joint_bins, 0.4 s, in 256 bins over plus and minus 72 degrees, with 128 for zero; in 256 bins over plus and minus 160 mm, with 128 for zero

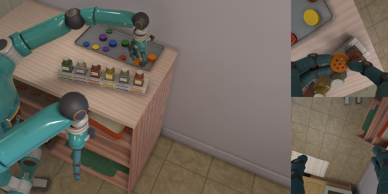R joints 158 72 -104 80 -56 105 129, 510 -252 1150, 0 0 -100, 0 100 0, 126, tips 0 -75 146, 12 74 147, -12 74 147. L joints 129 61 -94 47 -72 98 -41, 651 341 1010, 1 0 -100, 59 -81 1, 29, tips 0 24 129, 12 -22 130, -12 -22 130. Torso joints 384. Base. Camera 666 -685 1947, 3 65 -76, 100 5 8

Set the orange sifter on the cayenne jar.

128 128 128 128 128 128 128 255 128 128 128 128 128 128 128 128 128 132 114 129 114 128 133 132 28 128 128 128 128 128 128 128 128 128 128 128 128 128
